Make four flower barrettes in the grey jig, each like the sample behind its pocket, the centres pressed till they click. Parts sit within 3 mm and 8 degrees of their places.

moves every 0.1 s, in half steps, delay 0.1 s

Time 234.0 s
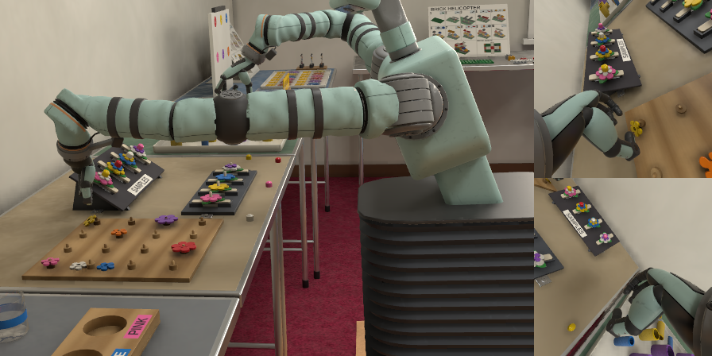C516 R474574694500600500400500496018t514518590i514560591m506536562e556532742 L407600569503598481524481405020t513483591i514438592m505464562e481556547

hold
hold
L509498498499492502500
L507496498501480502500
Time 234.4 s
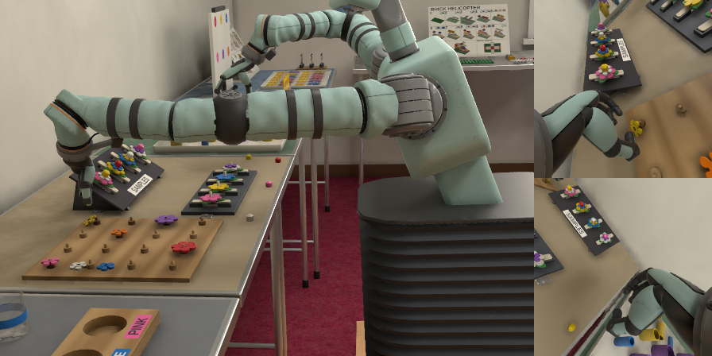C516 R474574694500600500400500496018t514518590i514560591m506536562e556532742 L407600569504598481525481405020t513483591i514438592m505464562e481556547

L505498495503468505500e511500445
L505500495505458505500
L505502495507450506500
L505502495509444507500
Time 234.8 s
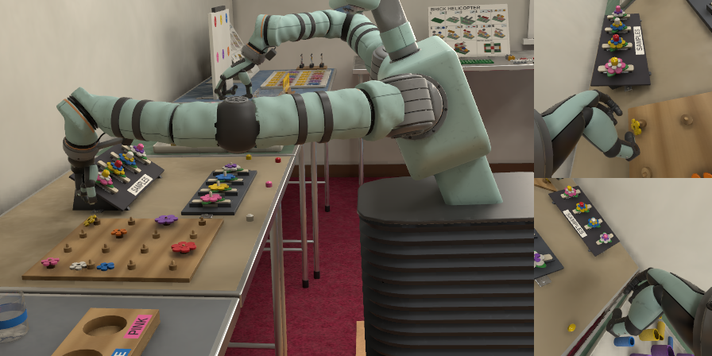C516 R474574694500600500400500496018t514518590i514560591m506536562e556532742 L407599569505599484551484415020t513484591i514438592m505464562e484557534

L504500495507442506500
L504500495506442508500
L503500497506444508500
L503500497507442506500e505478489
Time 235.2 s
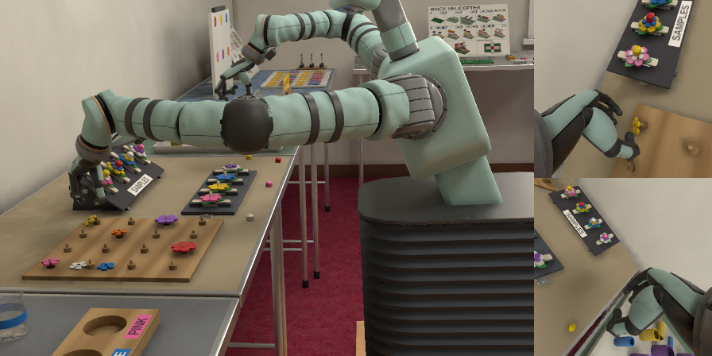C516 R474574694500600500400500496018t514518590i514560591m506536562e556532742 L408599568505599491583491445020t513484591i514438592m505464562e488555523

L501500496507442506500
L501500496506444508500
L504500495505446505500
L505500497505452505500
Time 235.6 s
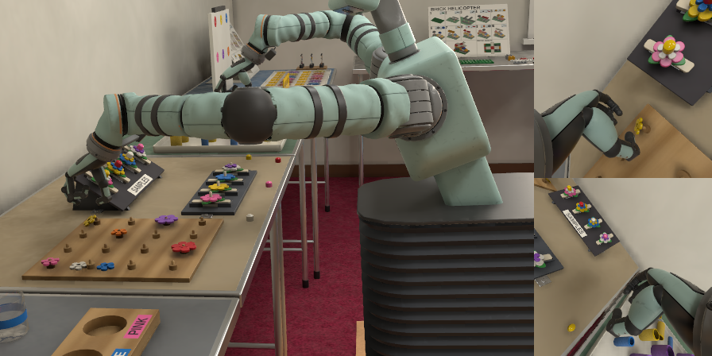C516 R473574694500600500400500496018t514518590i514560591m506536562e556533742 L408599567502600497599497486020t513484591i514438592m506464562e490550520

L502502499503464505500
L502502499501476502500
L502500499
L502500499500496500500
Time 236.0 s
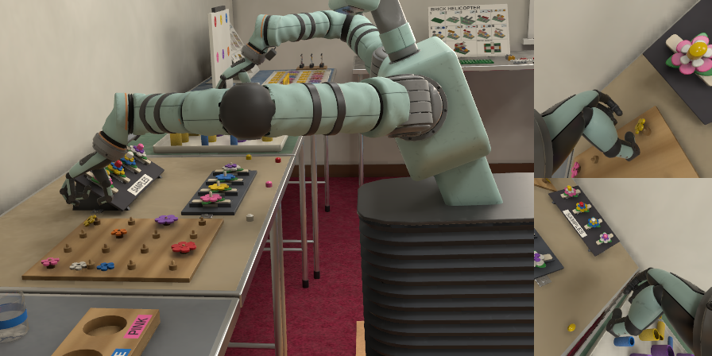C516 R473574694500600500400500496018t514518590i514560591m506536562e556532742 L408599567500600500600500510020t513484591i514438592m505464562e489549522

hold
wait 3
L504502501
hold
hold
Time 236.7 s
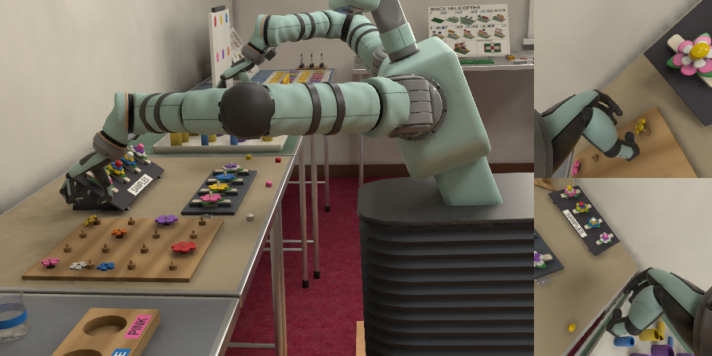C516 R474574694500600500400500496018t514518590i514560591m506536562e556532742 L408599567500600499599500511020t513484591i514438592m505464562e489549522

hold
Lt504498500i499497501m500500501
Lt522487502i500485505m499498515
Lt538470496i501462502m498477538
Lt538455485i504455494m498433537
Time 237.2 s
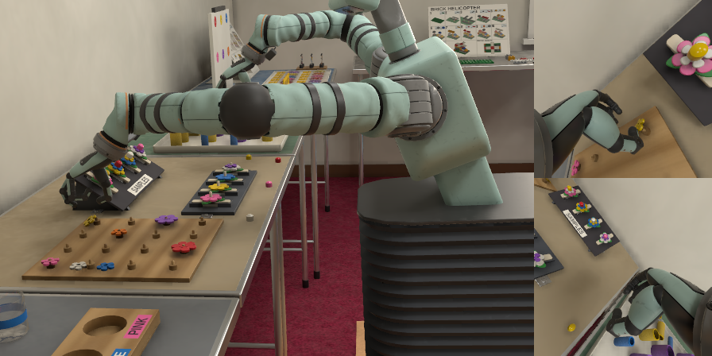C516 R474574694500600500400500496018t514518590i514560591m506536562e556532742 L408599567500600499599500511019t527477593i513428596m505464572e489549522

Lt519448473i507465489m499417511
Lt498456473i507479488m500432484
Lt488472482i505490492
Lt490489493i502499499m500490492
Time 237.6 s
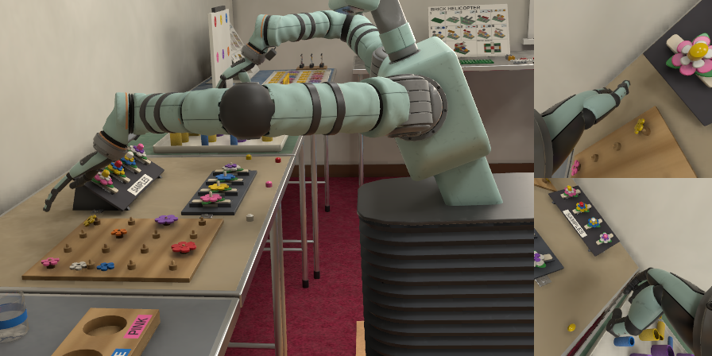C516 R474574694500600500400500496018t514518590i514560591m506536562e556532742 L408599567500600499599500511028t556420566i520382585m503377592e489549522

Lt495504504i496518515m500515510
Lt495518511i492543523m500557517
Lt487529510i494564516m501583490
Lt477536502i498554506m502566465
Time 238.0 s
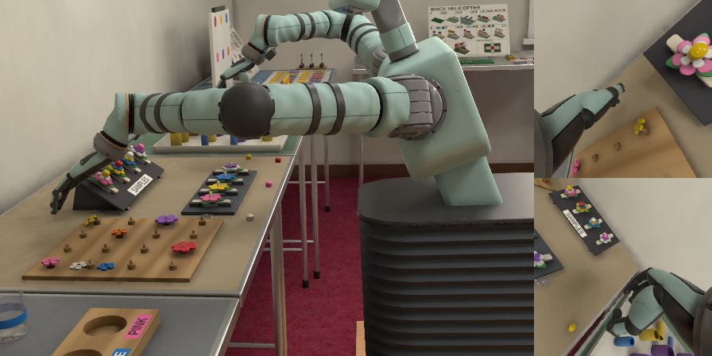C516 R474574694500600500400500496018t514518590i514560591m506536562e556532742 L408599567500600499599500511000t546425571i515412604m503413605e489549522

Lt477532496i500531498m501532460
Lt483521497i500507499m501508478
Lt492510499i500504499
Lt495503497
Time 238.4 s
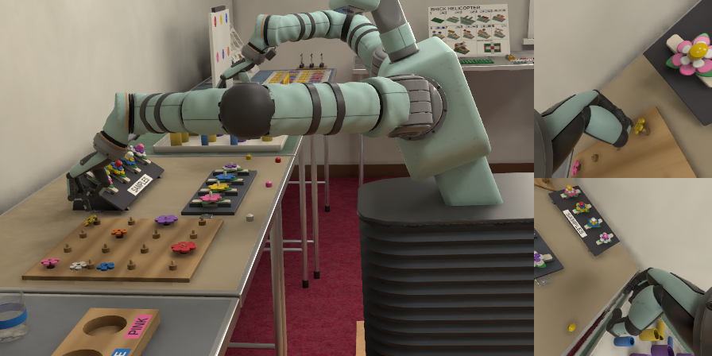C516 R474574694500600500400500496018t514518590i514560591m506536562e556532742 L408599567500600499599500511000t522460571i514456606m505463564e489549522

L502510501t498501498
L497528503t498501498
L495530503
Lt499501499
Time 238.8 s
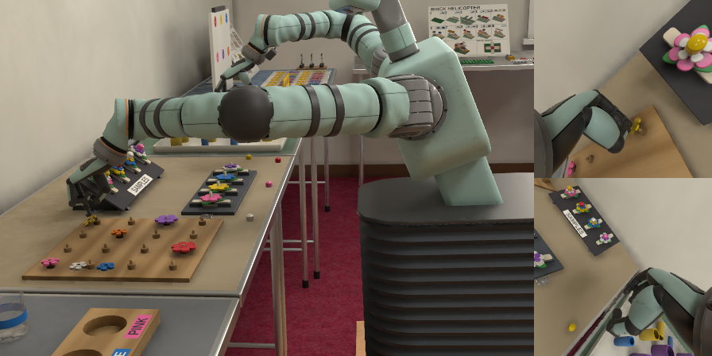C516 R474574694500600500400500496018t514518590i514560591m506536562e556532742 L407603568500600499599500511000t518462569i514459605m505463563e489550523

hold
hold
Li500501500
hold
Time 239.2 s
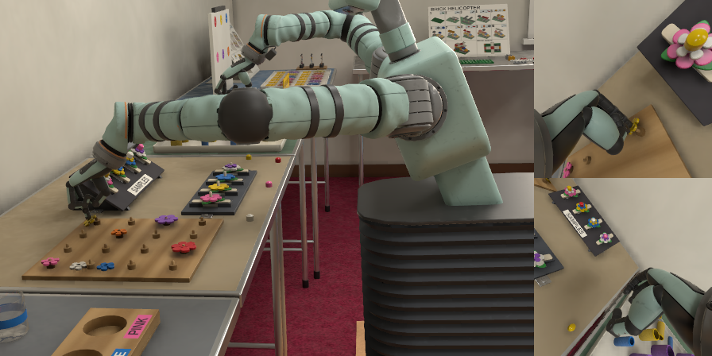C516 R474574694500600500400500496018t514518590i514560591m506536562e556532742 L407604568500600499599500511000t518463568i514459605m505463563e488551523

L502504501502500501500
L502506501
L502506499
L502506499
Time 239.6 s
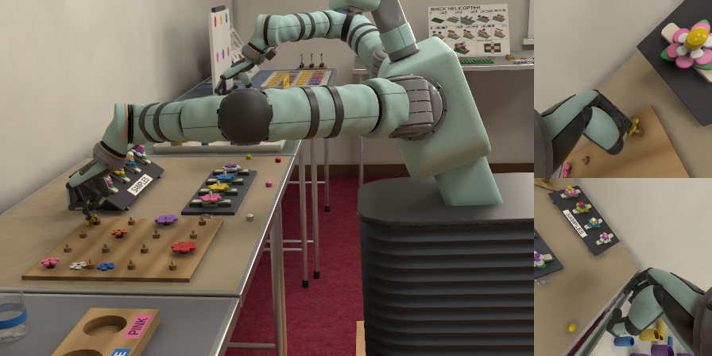C516 R474574694500600500400500496018t514518590i514560591m506536562e556532742 L407604568500600500599500511000t518463568i514460605m505463563e488551523

L502506494
L501506490
L499504487
L499502487
